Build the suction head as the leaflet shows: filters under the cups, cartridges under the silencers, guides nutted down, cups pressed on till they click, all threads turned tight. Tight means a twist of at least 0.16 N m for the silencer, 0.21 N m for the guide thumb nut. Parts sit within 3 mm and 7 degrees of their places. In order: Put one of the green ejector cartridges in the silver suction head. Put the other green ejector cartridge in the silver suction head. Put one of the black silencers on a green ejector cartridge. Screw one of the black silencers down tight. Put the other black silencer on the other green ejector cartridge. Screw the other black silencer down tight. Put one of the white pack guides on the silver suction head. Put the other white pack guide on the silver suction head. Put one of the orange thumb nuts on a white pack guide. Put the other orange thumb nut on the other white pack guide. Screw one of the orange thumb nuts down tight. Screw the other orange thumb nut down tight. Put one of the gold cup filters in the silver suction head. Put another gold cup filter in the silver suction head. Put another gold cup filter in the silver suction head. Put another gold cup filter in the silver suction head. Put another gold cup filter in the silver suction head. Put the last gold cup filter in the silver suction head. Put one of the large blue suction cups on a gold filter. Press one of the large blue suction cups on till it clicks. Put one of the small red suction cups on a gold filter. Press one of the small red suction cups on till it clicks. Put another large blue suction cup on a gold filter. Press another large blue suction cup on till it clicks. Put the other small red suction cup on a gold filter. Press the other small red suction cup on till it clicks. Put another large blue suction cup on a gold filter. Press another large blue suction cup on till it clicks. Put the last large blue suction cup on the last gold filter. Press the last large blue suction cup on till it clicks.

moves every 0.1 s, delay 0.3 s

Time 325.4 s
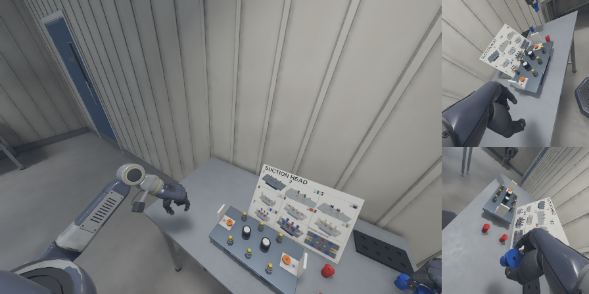C532 R628631281501600499429501570024t515519625i515572626m507543572r490540564l478539558e613606204 L459630339500600500404500473022t515479624i515427625m506457574r490460566l479461560e396608275

R447499515500490500500e499508515
R448499515500490501500e500506517
R448499515500490501500e502505520
R447500514500490500500e502505524
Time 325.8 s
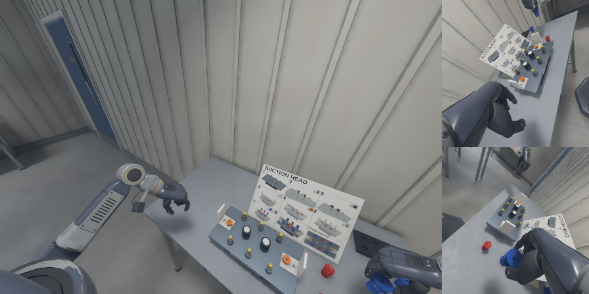C532 R604631288501600500418501558024t515519625i515572626m507543572r490540564l478539558e612610209 L459630339500600500404500473022t515479624i515427625m506457574r490460566l479461560e396608275

R448500514501490500500e502504528
R448499515501490501500e503502531
R447499515500490501500e502500536
R448501515500490500500e500499539
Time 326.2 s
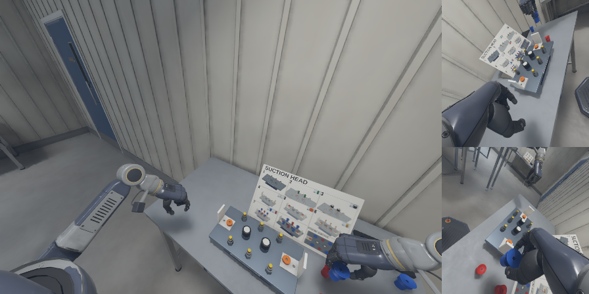C532 R581631295501600499410501544024t515519625i515572626m507543572r490540564l478539558e613612219 L459630339500600500404500473022t515479624i515427625m506457574r490460566l479461560e396609275

R450504514501490500500e496500539
R456516512501490501500e491505531
R464529509501491501500e487510521
R480532505501493500500e489511508
